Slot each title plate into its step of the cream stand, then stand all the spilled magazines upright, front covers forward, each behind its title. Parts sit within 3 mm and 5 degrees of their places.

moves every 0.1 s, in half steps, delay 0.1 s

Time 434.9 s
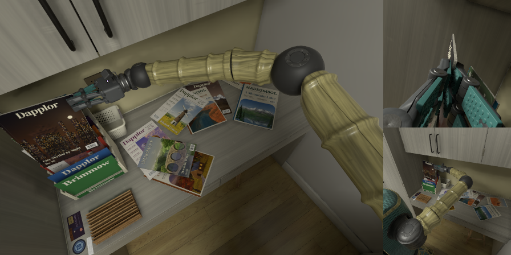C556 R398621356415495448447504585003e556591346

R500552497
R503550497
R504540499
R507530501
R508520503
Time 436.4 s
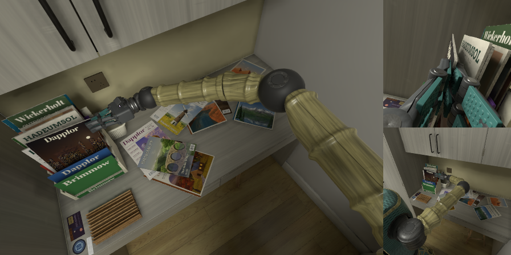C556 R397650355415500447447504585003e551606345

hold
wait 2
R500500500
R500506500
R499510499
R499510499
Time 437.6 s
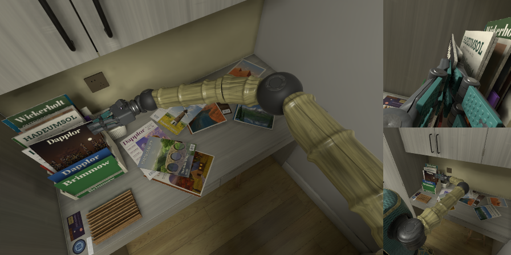C556 R397653355415499447447504585003e550609345

hold
R500500500
hold
hold
hold
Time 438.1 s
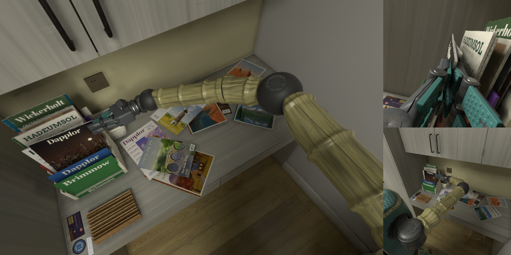C556 R397653355415499447447504585003e550609345

R500500500500500500515
hold
hold
hold
R504500501501500499500
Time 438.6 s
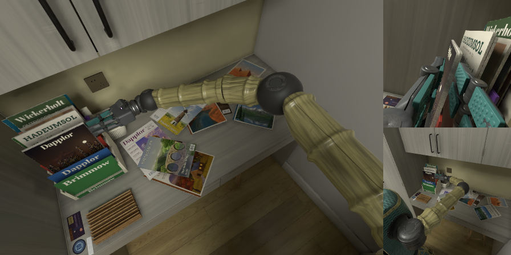C556 R397653355415499447447504585018e550609345

R518500510506500494500
R535498521507500490537
R551498531508500486500
R558502535510500482500
R557500537511500480500
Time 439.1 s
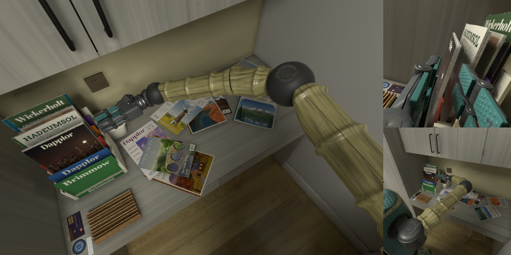C556 R406654361415509448448504585042e555602347

R549500530511500483500
R537500523507500487500
R523500514504498490500
R508500506
hold
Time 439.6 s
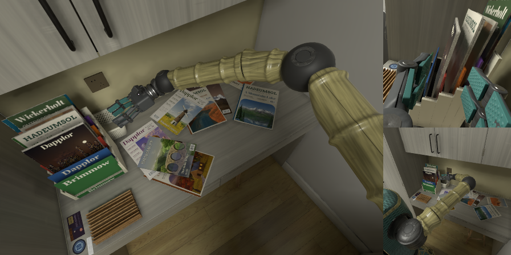C556 R416654367417523449448504586055e562590348

hold
hold
R507506499494504494460
R516514499487506487460
R525522497479510482460
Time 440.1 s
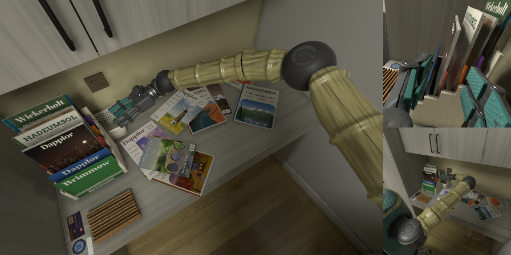C556 R417655367417525450450509586043e562589348

R533528496473512476468
R540536494469514472500
R540538494466516469500
R541540493465516467500
R544544493466516466500
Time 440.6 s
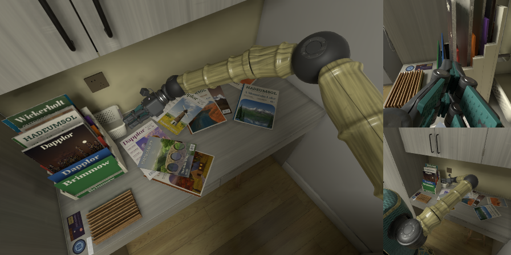C556 R427664366418531452468544584000e567584348

R545550494466516466500
R545552494466516466500e503484497
R547560493467518465500
R548564494470518465500
R551570492472518463500
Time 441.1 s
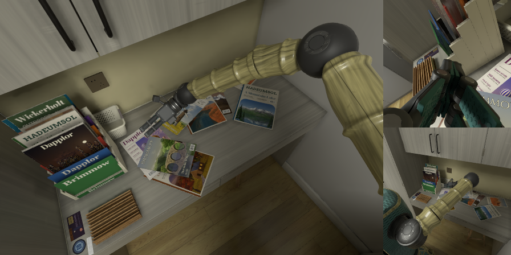C556 R440679364422542454500574567000e568579348

R551578492473520462500
R554586492473520462500
R555590493475520463500
R548584494480516469500
R537574494486512475500
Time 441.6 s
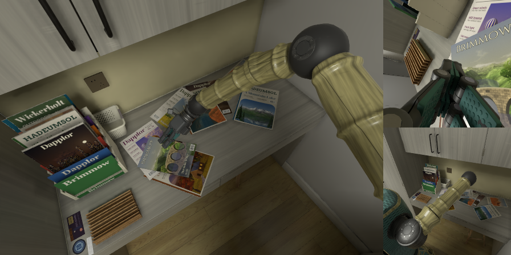C556 R455702362431556455538582543000e562578346

R521562496492508483500
R511554497494504492500
R507546499497502494500
R503534500
R499518499
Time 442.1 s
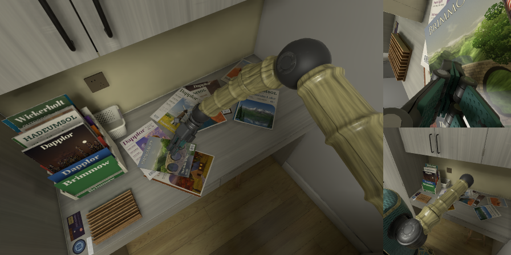C556 R460717362435560454549580535000e557586346

hold
hold
hold
R500500500
R500504500
R499508499
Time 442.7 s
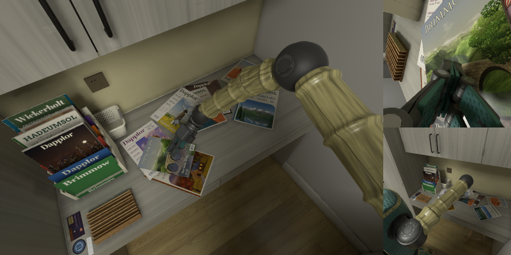C556 R459719362435561454549579535000e556588346

R499510499
R500512500
R501512499
R501510499
R500510500
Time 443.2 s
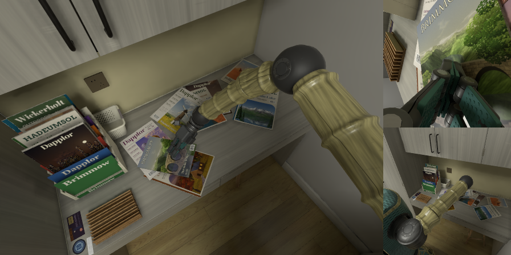C556 R459722362435561454549579535000e556591346

R500510500
R500498500
hold
R499500499
hold
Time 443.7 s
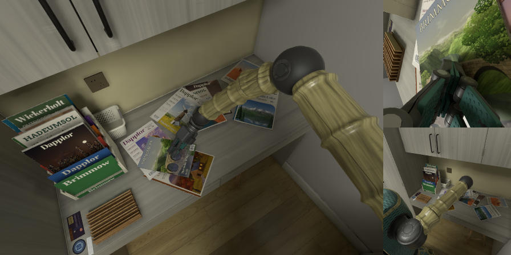C556 R460722362435561454549580535000e556591346

hold
hold
R500502500
R500506500
R500508500
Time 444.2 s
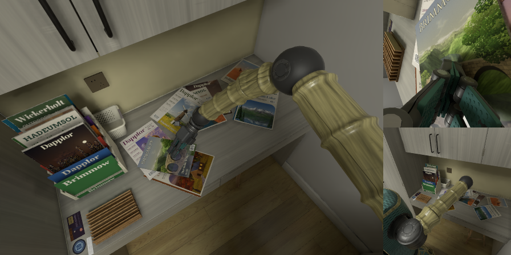C556 R459723362435561454549580535000e556591346

hold
R506506500
R521506499
R538506499
R548506497
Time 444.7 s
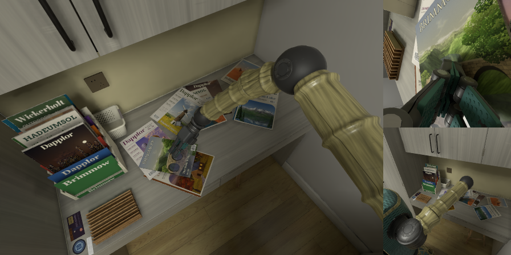C556 R462723362435560454549580535000e557591347

R551506497
R551506497
R551506497
R549506499
R549506499
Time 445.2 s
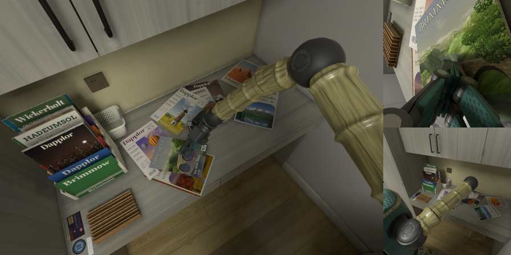C556 R475723361435560454549580535000e567588349

R549506499
R549506496
R551506497
R548506497
R541506499
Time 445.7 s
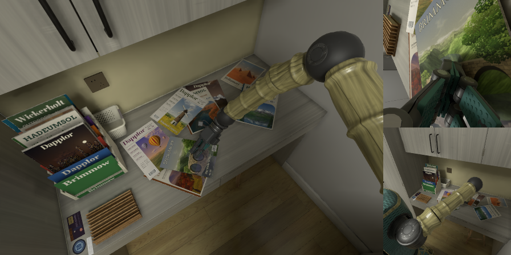C556 R488723360434560454549580535000e576586350

R533506499
R518504499
hold
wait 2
R500508500
R500510500
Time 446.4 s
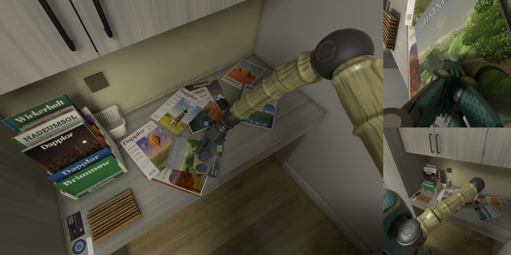C556 R493723360435560454549580535000e580585350

hold
R503508500
R514506500
R530506499
R542506497
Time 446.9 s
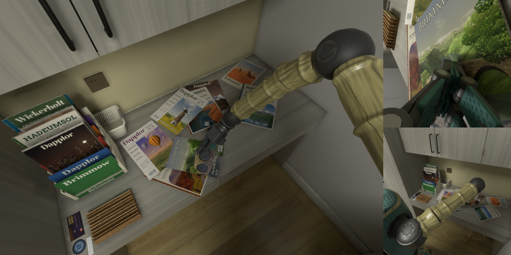C556 R495723360435560454549580535000e581585350

R548504497
R548504497
R548504497
R548504497
R548504497
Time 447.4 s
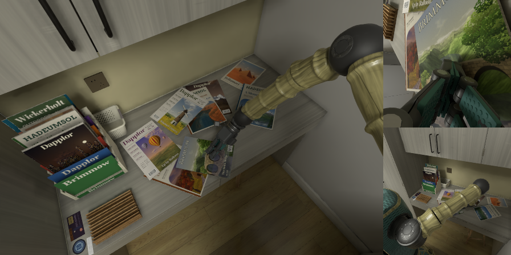C556 R507723360435560455549580535000e589583351

R547504499
R547504499
R547504496
R547504496
R548504497
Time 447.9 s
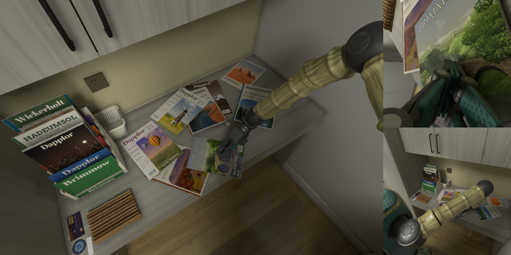C556 R519724359435560454549580535000e597581350

R547504499
R541504499
R535504499
R523504497
R510504499
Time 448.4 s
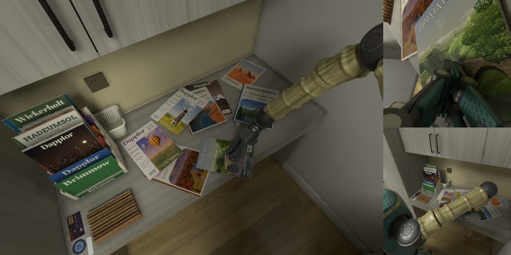C556 R530724359434560455549580535000e604580350

hold
hold
R504480499
R508460494499504501540
R524458482497516508540
R544470467494526517540
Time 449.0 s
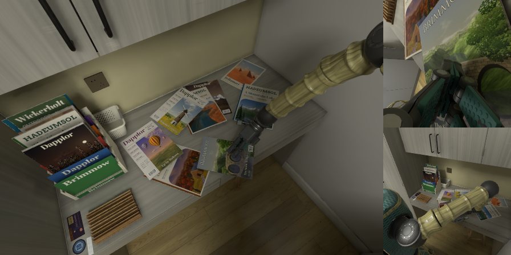C556 R531720358434560455549580534000e607576349

R559484460493534524540e640524473
R566496456493540527500e639532466
R566502453493542527500e629540462
R566500451492540528500e617544459
R566500451492540528500e605546458
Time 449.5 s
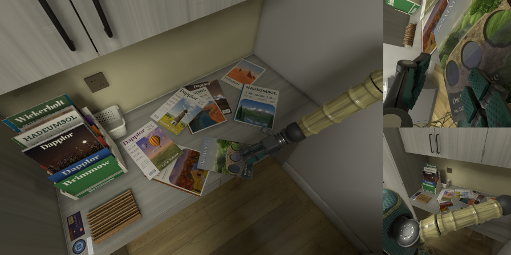C556 R547716348412542478539591515056e642582341

R564504456492540528500e595556456
R550520467493530530500e551570477
R534538477497518531500e501582504
R513546487499510530500
R492548494500504528500e458592523
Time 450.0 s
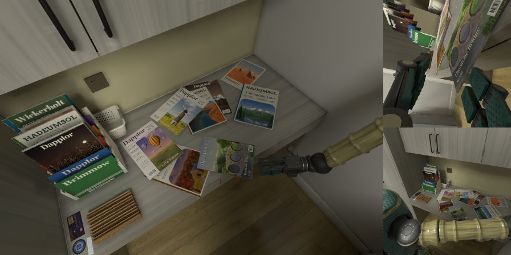C556 R562720338401515505515599500056e660598334

R475538497501502521500
R453520501
R446504503
R453500501
R469500500500500500460
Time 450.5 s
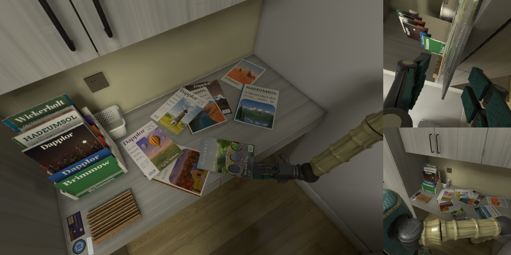C556 R554728338400500507500600500056e650614339

R486500500500500500460
R497498500500500500460
R500498500500500500462
hold
hold
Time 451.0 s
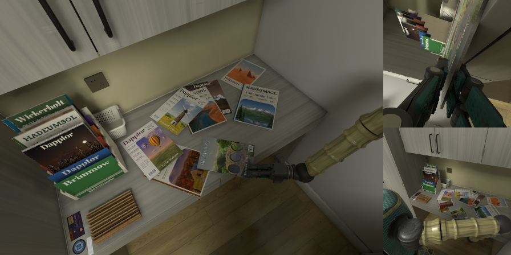C556 R550728338400500507500600500004e647615340

hold
hold
R499476499504500504500
R497450500508500508500
R496436499510504513500
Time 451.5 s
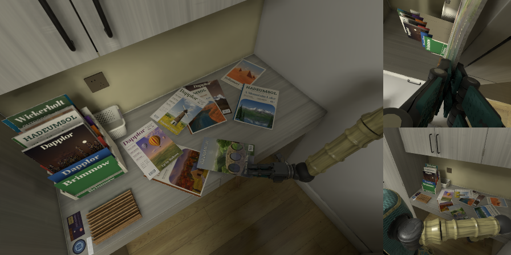C556 R550725338400498508498600501003e648614339

R492436494510510516500
R486456489507524510500
R480480483504538504500
R477494477503546503500e517546486
R475500477501548501500
